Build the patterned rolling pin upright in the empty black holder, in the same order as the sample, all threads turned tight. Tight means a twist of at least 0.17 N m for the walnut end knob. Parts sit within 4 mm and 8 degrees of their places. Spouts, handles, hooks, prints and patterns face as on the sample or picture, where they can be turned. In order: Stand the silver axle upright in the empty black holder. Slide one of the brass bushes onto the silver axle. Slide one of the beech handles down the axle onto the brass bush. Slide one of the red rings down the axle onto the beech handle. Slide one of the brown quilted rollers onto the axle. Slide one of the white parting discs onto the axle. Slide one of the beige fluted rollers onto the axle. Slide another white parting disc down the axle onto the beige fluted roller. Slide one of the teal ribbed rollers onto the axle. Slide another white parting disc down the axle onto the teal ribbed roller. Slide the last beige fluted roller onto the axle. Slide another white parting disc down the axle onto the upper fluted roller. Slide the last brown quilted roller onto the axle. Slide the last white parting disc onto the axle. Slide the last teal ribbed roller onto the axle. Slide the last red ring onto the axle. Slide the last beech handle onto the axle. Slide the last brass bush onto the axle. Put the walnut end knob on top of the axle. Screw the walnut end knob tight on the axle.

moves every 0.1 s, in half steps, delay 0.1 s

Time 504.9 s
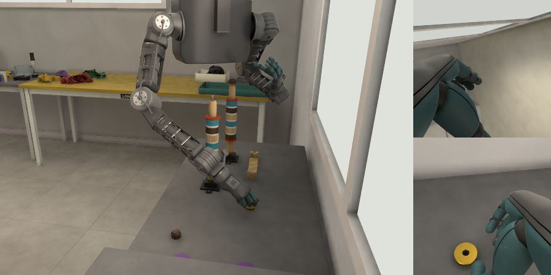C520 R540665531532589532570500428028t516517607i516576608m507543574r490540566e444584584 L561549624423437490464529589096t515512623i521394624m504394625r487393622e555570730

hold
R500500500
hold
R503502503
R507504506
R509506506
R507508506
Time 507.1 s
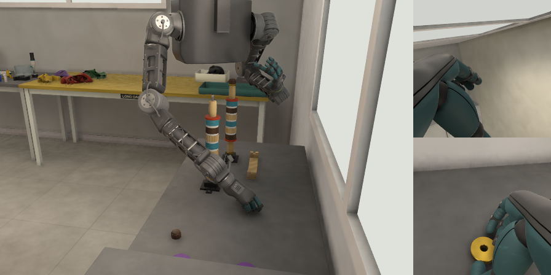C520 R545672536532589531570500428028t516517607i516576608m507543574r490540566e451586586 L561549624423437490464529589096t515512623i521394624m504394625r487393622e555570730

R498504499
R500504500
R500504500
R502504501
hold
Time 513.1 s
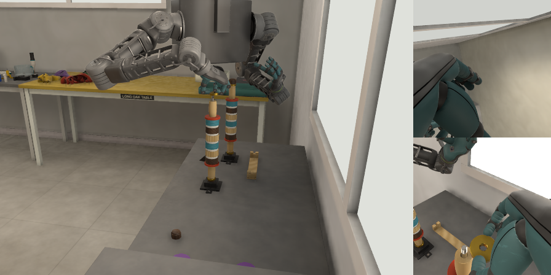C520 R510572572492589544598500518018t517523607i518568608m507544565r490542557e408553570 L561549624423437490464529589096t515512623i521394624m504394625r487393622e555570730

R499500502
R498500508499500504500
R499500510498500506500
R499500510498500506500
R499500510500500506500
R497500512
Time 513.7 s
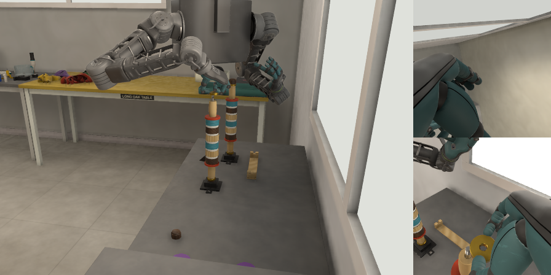C520 R509572574488589544598504518018t517523607i518568608m507544565r490542557e409553570 L561549624423437490464529589096t515512623i521394624m504394625r487393622e555570730

R499500512499500504500
R499500512498500506500
R499500510500500506500
R499502510500500506500
R497502510
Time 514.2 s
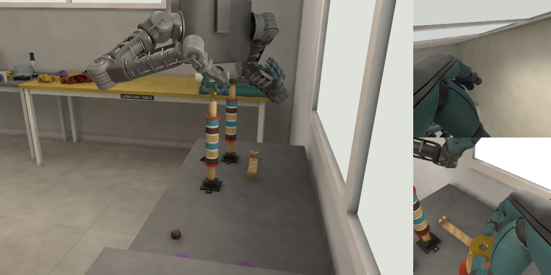C520 R509573577484588544598509518018t517523607i518568608m507544565r490542557e410553569 L561549624423437490464529589096t515512623i521394624m504394625r487393622e555570730

R498502508499500504500
R499504504
R502504501
R500506500
R500506500
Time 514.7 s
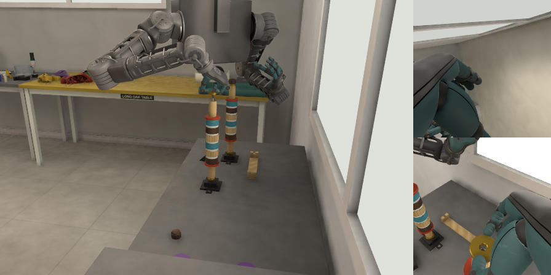C520 R509574579482588543598512518018t517523607i518568608m507544565r490542557e410553569 L561549624423437490464529589096t515512623i521394624m504394625r487393622e555570730

R500504500
R500504500
hold
R500504500
hold
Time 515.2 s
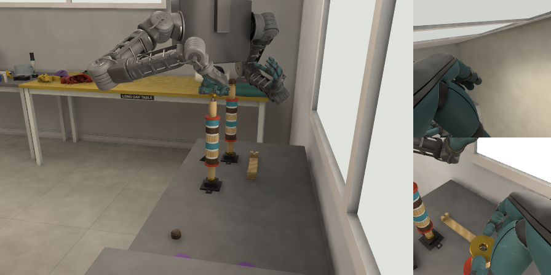C520 R509575579482588543598512518018t517523607i518568608m507544565r490542557e410553570 L561549624423437490464529589096t515512623i521394624m504394625r487393622e555570730

R500504500
R500506500
R500508500
R500506500
hold
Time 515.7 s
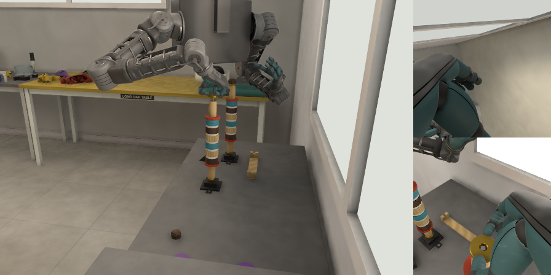C520 R509576579482588543598512518018t517523607i518568608m507544565r490542557e410554570 L561549624423437490464529589096t515512623i521394624m504394625r487393622e555570730

hold
hold
R498510499
R498518499
R500516500502502501500
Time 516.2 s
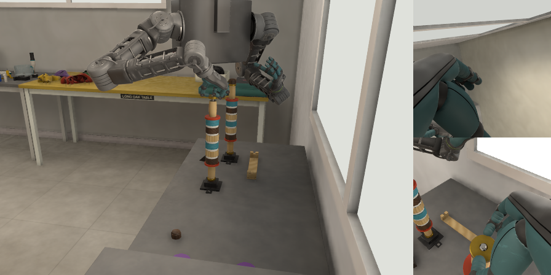C520 R508579579482588543598512518018t517523607i518568608m507544565r490542557e409554571 L561550624423437490464529589096t515512623i521394624m504394625r487393622e555570730

R500510500
hold
hold
hold
Rt501502500i500496501m500500499
Rt502498507i498504510m500500501
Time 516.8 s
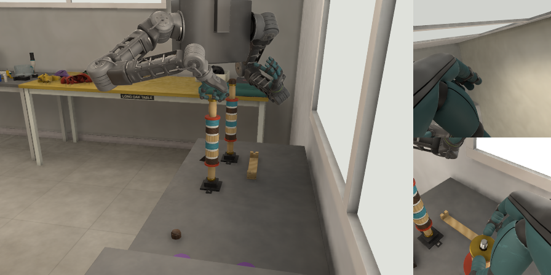C520 R508580579482588544598512517018t517523607i518568608m507544565r490542557e409554571 L561549624423437490464529589096t515512623i521394624m504394625r487393622e555570730

Rt501486515i497520517m500499504r500499503
Rt498474516i497532514m500499507r500499505
Rt499470510i500528506m500499508r500500507
Rt499478502r500499506
Rt498490499i501507498r500499504
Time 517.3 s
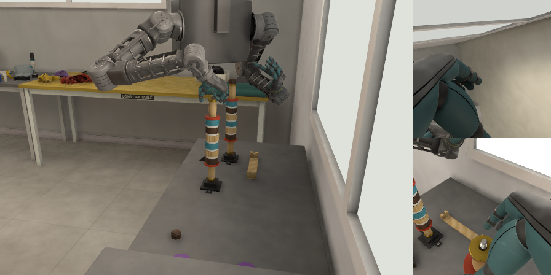C520 R508580579482588544598512517061t517495625i515601625m507543572r490541563e409554571 L561550624423437490464529589096t515512623i521394624m504394625r487393622e555570730

Rt497495499
Rt498498499
hold
R503500488t500512501i500488500
R504496468t500515502
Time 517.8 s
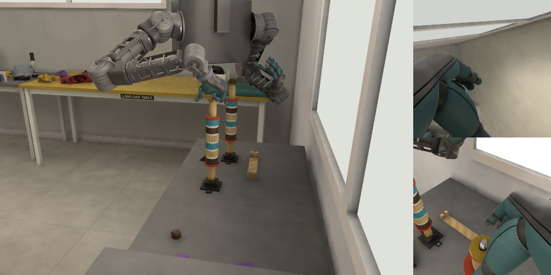C520 R508580578482588544598512517067t515490624i515600625m507543574r490540566e409554571 L561550624423437490464529589096t515512623i521394624m504394625r487393622e555570730

R503500443498506499500t500513501i500489500
R499512417494512498500t500510500i500489500
R494530407492520498500t500510499i500488500e492490500
R486544411490526497500t500511500i500494500
R478556420488530497500t500509500i500496500
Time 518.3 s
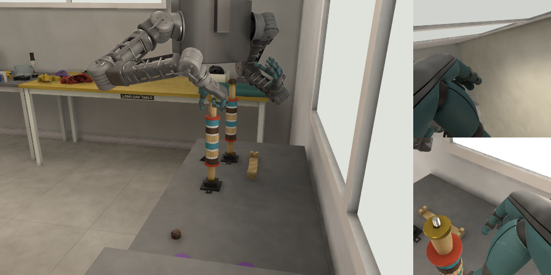C520 R508585557489590542599511503036t515510624i515580625m507543574r490540566e408553570 L562549624423437490464529589096t515512623i521394624m504394625r487393622e555570730

R474564425488532499500i500493500
R472568428488532499500t500502500i500498500
R470568432486532498500t500506499i500492499m500500499r500500499
R468570435485532500500t500500499i500502500m500501500r500500501
R466570435487534501500t500499500
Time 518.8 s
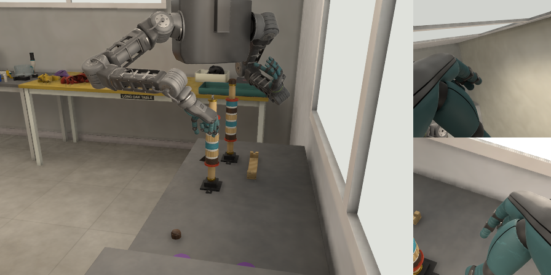C520 R500603538501594533596508472026t515518624i515574625m507543573r490540566e402553577 L561550624423437490464529589096t515512623i521394624m504394625r487393622e555570730

R466570433487534501500r500500501
R464568434487532501500
R464568434487532503500
R464568432486534505500
R466568433486532505500
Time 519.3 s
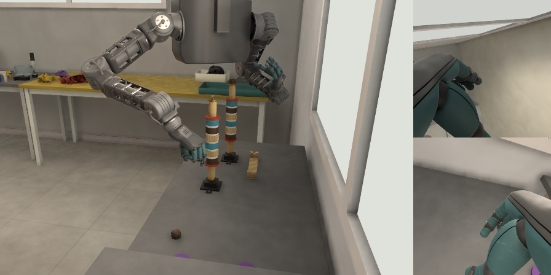C520 R490622519508598520582505444031t515515624i515578625m507544574r490540567e401556580 L561550624423437490464529589096t515512623i521394624m504394625r487393622e555570730

R464566434488532505500
R464566434488532505500
R464564432488534507500
R468566434487534509500
R468568435487532509500
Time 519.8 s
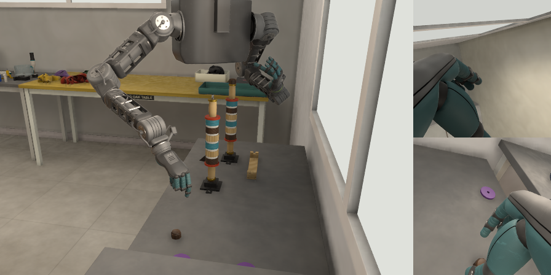C520 R480640501506600508561502421031t515515624i515578625m507544574r490540567e407563581 L561549624423437490464529589096t515512623i521394624m504394625r487393622e555570730

R467570437489530510500
R469574438489530510500
R478568451492524508500
R489552472495514505500
R495530486497508503500
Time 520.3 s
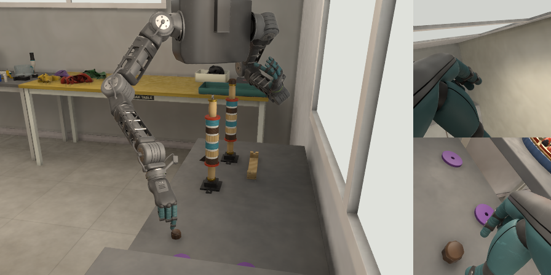C520 R473658487500600500542500409031t515515624i515578625m507544574r490540567e420572579 L562549624423437490464529589096t515512623i521394624m504394625r487393622e555570730

R497512495
R501502498
hold
hold
R507504504
R514510508
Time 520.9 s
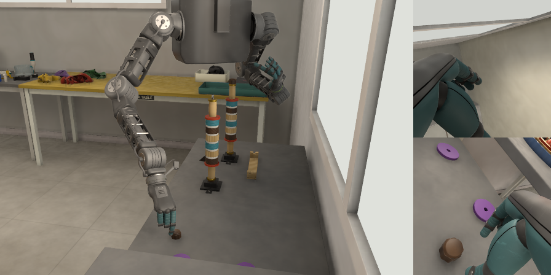C520 R473660486499600499541500409031t515515624i515578625m507544574r490540567e422573579 L561550624423437490464529589096t515512623i521394624m504394625r487393622e555570730

R522518512
R524524512
R522526512
R516524509
R509520506
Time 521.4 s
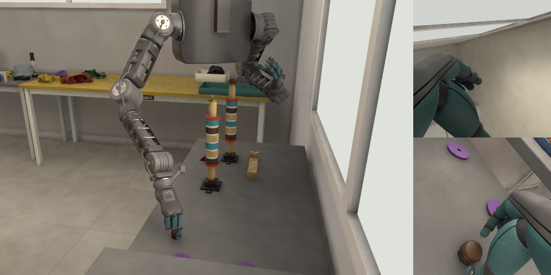C520 R478666489499600499541500409031t515515624i515578625m507544574r490540567e427576580 L561549624423437490464529589096t515512623i521394624m504394625r487393622e555570730

R504512501
R502506501
hold
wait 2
Rt500506500i500495500
hold
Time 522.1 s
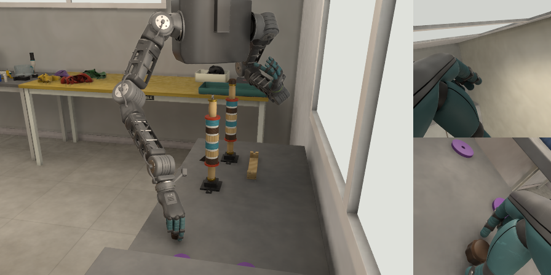C520 R479667490499600499541499409031t515515624i515578625m507544574r490540567e428577580 L561549624423437490464529589096t515512623i521394624m504394625r487393622e555570730

Rt500506500i500495500
Rt500505500i500495500
Rt500504500i500495500
Rt500504500i500495500
Rt500504500i500495500
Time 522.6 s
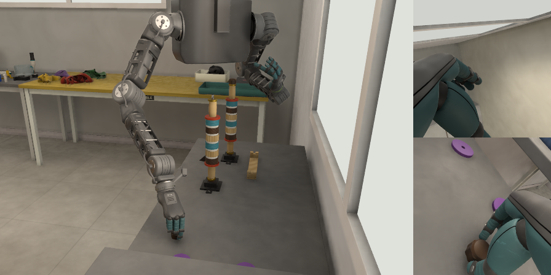C520 R479667490499600499541500409018t515523625i515570626m507544574r490540567e428577580 L561549624423437490464529589096t515512623i521394624m504394625r487393622e555570730

Rt500505500i500494500
Rt500503499i500496499r500500499
Rt500508498i501492498m500500498r500500497
Rt501512497i502489497m500500497
Rm500500497r500500497
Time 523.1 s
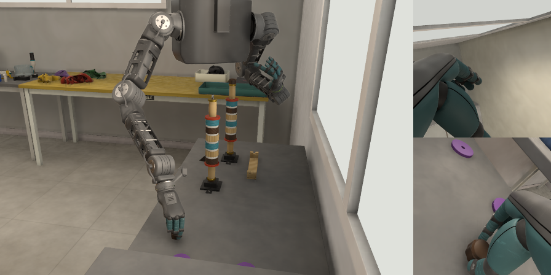C520 R479667490499600499541500409016t515525624i515567626m507544573r490540565e428577580 L561550624423437490464529589096t515512623i521394624m504394625r487393622e555570730

Rt501513497i502488497m500500497r500500497
Ri501488497m500500497r500500497
Rm500500497r500500497
hold
Rm500500497r500501497
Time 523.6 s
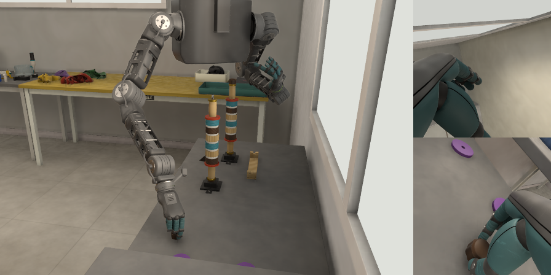C520 R479667490499600499541500409015t515525624i515567626m507544568r490540560e428577580 L561549624423437490464529589096t515512623i521394624m504394625r487393622e555570730

R499488502500498500500
R503468505500496500500e471486499
R507446512500488500500m500500497r500501498
R516430525501476498500
R524426535501466498500
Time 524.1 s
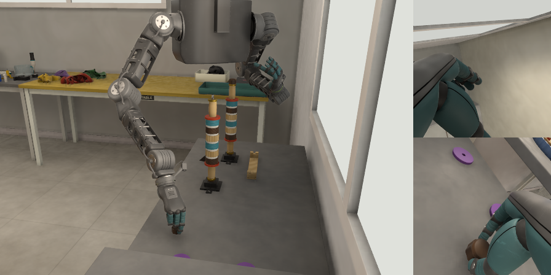C520 R480659491499600499547499412015t515525624i515567626m507544565r490542557e419572580 L561549624423437490464529589096t515512623i521394624m504394625r487393622e555570730

R527432540500464500500t501512498m500501499r500501499
R526440542500464500500
R528444543501464498500
R528444543502464499500
R528444543502464501500
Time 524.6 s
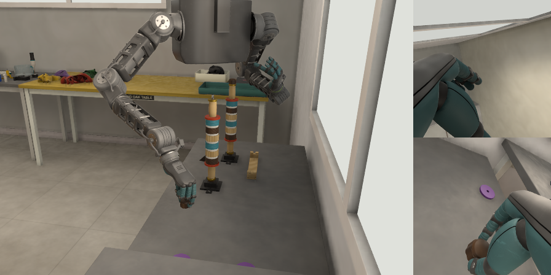C520 R488642503500600498573499432015t515525625i515567626m507545563r490543556e409563579 L561550624423437490464529589096t515512623i521394624m504394625r487393622e555570730

R530446543500464500500
R529446545500464500500
R529442547500464500500
R530442549502464501500
R532440550502466499500
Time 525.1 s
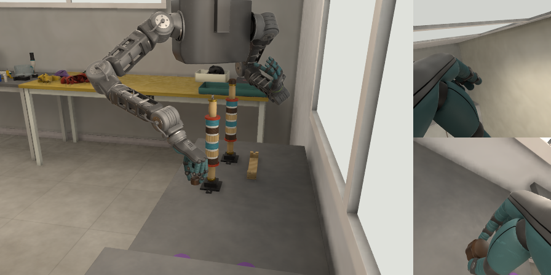C520 R495627515500600498591499459015t515525625i515567626m507545563r490543556e404556577 L561549624423437490464529589096t515512623i521394624m504394625r487393622e555570730

R534436552502466499500
R533434554500464500500
R535434555500464500500
R535434557502466501500
R535432557502466501500
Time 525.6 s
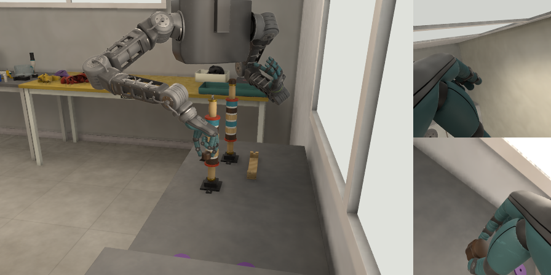C520 R505609530501600499600499491015t515525625i515567626m507545563r490543556e404552574 L561550624423437490464529589096t515512623i521394624m504394625r487393622e555570730

R533434556500464500500
R531436554500464500500
R529440553502464501500
R526442550502464501500
R524446550500466500500
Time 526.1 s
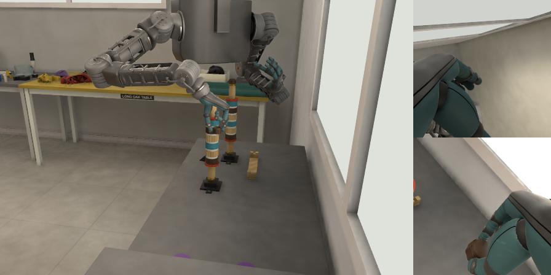C520 R513592545500600499597500524015t515525625i515567626m507545563r490543556e409551569 L561549624423437490464529589096t515512623i521394624m504394625r487393622e555570730

R521452547500466500500
R519458544502464501500
R516460540502464501500t500512497
R515464537500466500500e531492477
R511468536500466500500
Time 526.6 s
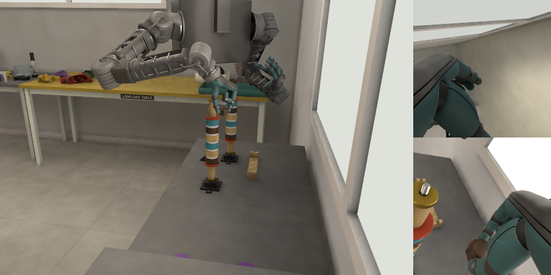C520 R519580556501600499584500555015t515525625i515567626m507545563r490543556e417551563 L561549624423437490464529589096t515512623i521394624m504394625r487393622e555570730

R510470534500464500500
R508474533502464501500
R506476531502464501500
R504478530500466500500
R502478530500466500500
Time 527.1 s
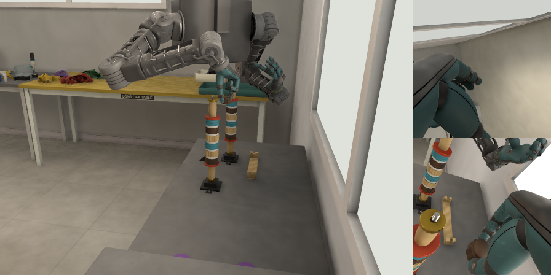C520 R521573565501600500561500579015t515526625i515567626m507545563r490543556e426550558 L561550624423437490464529589096t515512623i521394624m504394625r487393622e555570730

R499480529500464500500
R493484527499464502500
R486486529499466502500
R480488528500472500500
R474490520500480500500
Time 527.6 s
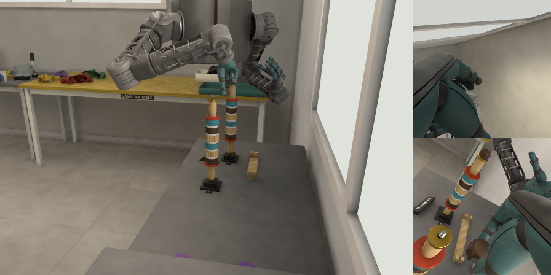C520 R519568573500600499533500594015t515526625i515567626m507545563r490543556e432550556 L561549624423437490464529589096t515512623i521394624m504394625r487393622e555570730

R476496512502488501500
hold
hold
hold
R498498501
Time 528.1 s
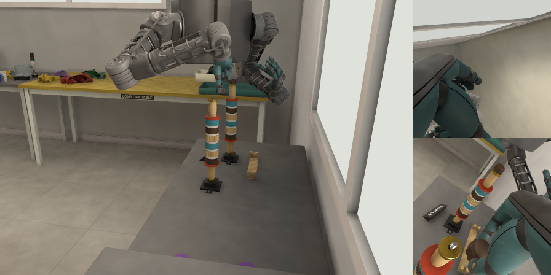C520 R515567576501600500526500597015t515526625i515567626m507545563r490543556e430549557 L561549624423437490464529589096t515512623i521394624m504394625r487393622e555570730

R493498504
R491500504
R489502503
R489500503
R489500503
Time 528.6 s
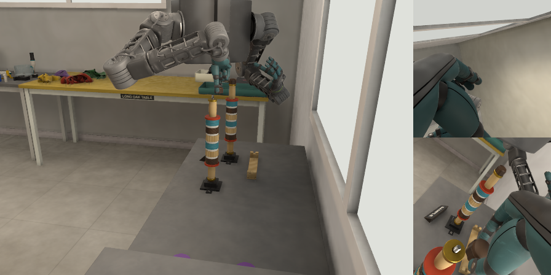C520 R513567577500600500526500597015t515526625i515567626m507545563r490543556e428549557 L561550624423437490464529589096t515512623i521394624m504394625r487393622e555570730

R491500504499500502500
R489500503
R489500503
R489502503
R491502504
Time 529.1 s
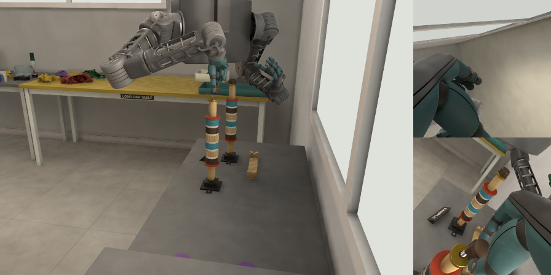C520 R510567578500600500526500597015t515526625i515567626m507545563r490543556e425549558 L561550624423437490464529589096t515512623i521394624m504394625r487393622e555570730

R491502504
R491504504
R493506502
R498506501
R500506500
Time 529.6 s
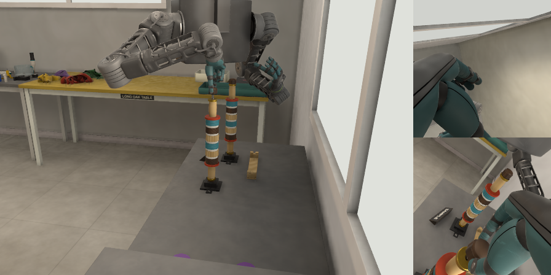C520 R508568578500600500526500597015t515526625i515567626m507545563r490543556e423549559 L561550624423437490464529589096t515512623i521394624m504394625r487393622e555570730

R500506500
R500504500
R500504500
hold
R501502498
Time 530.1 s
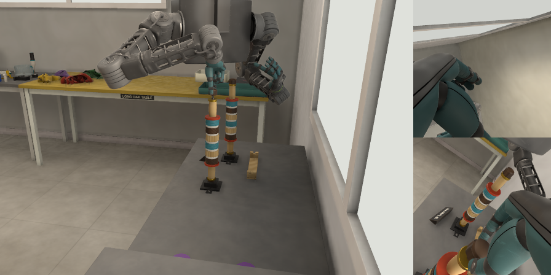C520 R508570578500600500526500597015t515526625i515567626m507545563r490543556e422549560 L561549624423437490464529589096t515512623i521394624m504394625r487393622e555570730

R502504499
R502504499
R502504499
hold
R501502498
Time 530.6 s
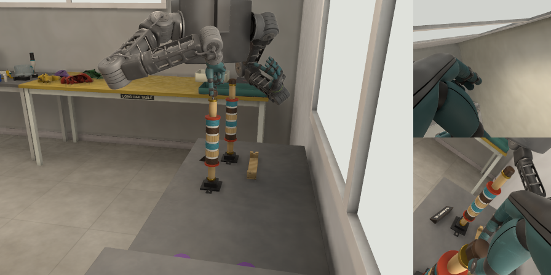C520 R509571578500600500526500597015t515526625i515567626m507545563r490543556e423550560 L561549624423437490464529589096t515512623i521394624m504394625r487393622e555570730

hold
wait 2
Rt501504499i501496499m500500501r500500501
Rt500495500i500505500m500500502r500499502
Rt497496500i502505500m500500503r500499503
Rt491498500i508502500m500500503
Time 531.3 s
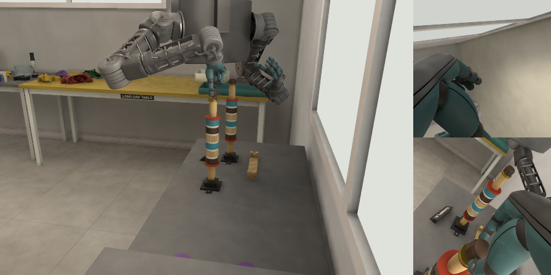C520 R509571578500600500526500597020t515523625i516571626m507545565r490542558e423550560 L561549624423437490464529589096t515512623i521394624m504394625r487393622e555570730

Rt485503500i514496500r500500502
Rt484508500i516492500m500500502
Rt489509500i510491500r500500502
Rt498510500i502491499m500500502
Rt506512500i495489498
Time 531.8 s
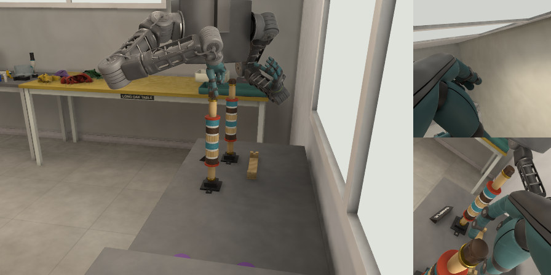C520 R509571578500600500526500597008t496530625i533562626m507545568r490542560e423550560 L561549624423437490464529589096t515512623i521394624m504394625r487393622e555570730

Rt510512499i493488497
Rt510507500i494492498
Rt511506500r500500501
Rt511505499i493493497
Rt512507499i493493497m500500501
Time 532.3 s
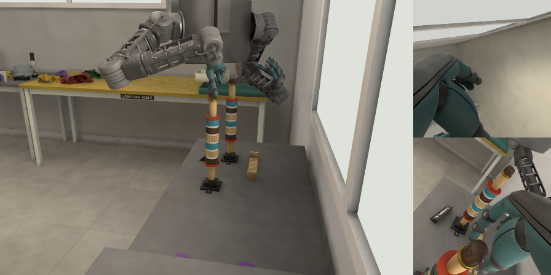C520 R509571578500600500526500597008t501530625i529562626m507545569r490542561e423550560 L561549624423437490464529589096t515512623i521394624m504394625r487393622e555570730

Rt512507498i491493497
Rt513509497i492492497
Rt512510497i492491497
Rt510512497i494490497
R500500500t508513497
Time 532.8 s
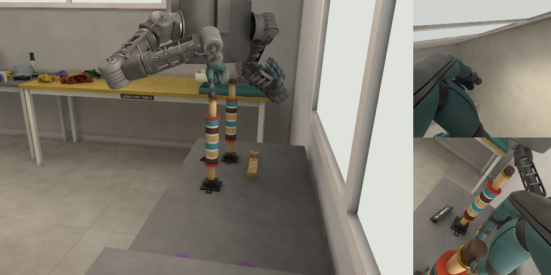C520 R509571578500600500526500597016t514525625i517566626m507545570r490542562e423550560 L561549624423437490464529589096t515512623i521394624m504394625r487393622e555570730

Rt503500499i498502500
Rt501497499i499505500
Rt499496499
Rt494497500i505503500
Rt486501500i512499500
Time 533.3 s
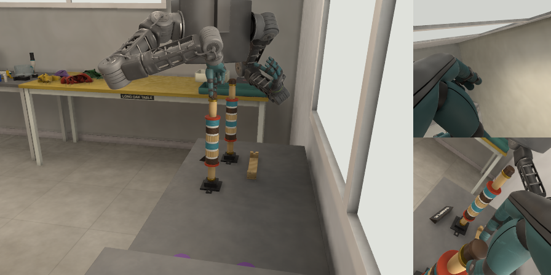C520 R509571578500600500526500597021t515522624i515571626m507545570r490542562e423550560 L561549624423437490464529589096t515512623i521394624m504394625r487393622e555570730

Rt481506500i517494500
Rt484509500i515492500
Rt494510500i507491499
Rt504512500i498489498
Rt509513499i493488497
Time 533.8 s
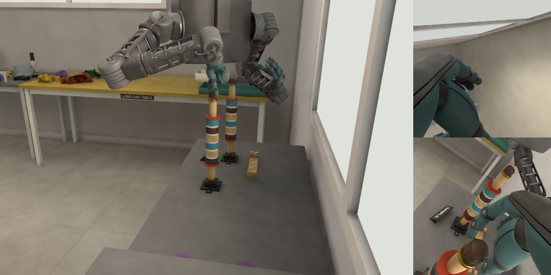C520 R509571578500600500526500597006t498532625i533561625m507545570r490542562e423550560 L561550624423437490464529589096t515512623i521394624m504394625r487393622e555570730

Rt510508500i493491498
Rt510506500
Ri493492497
Rt511506499i493492497
Rt512507498i492493497
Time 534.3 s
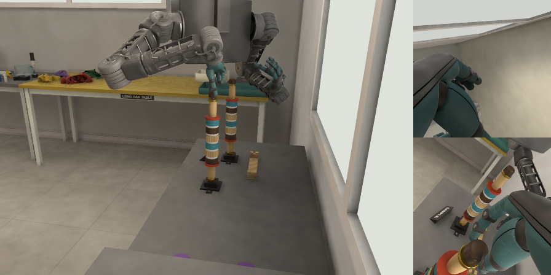C520 R509571578500600500526500597009t502530625i528563626m507545570r490542562e423550560 L561549624423437490464529589096t515512623i521394624m504394625r487393622e555570730

Rt513508497i492492497
Rt513510497i492492497
Rt511511497i493490497
Rt510512497
Rt504500499i497501500
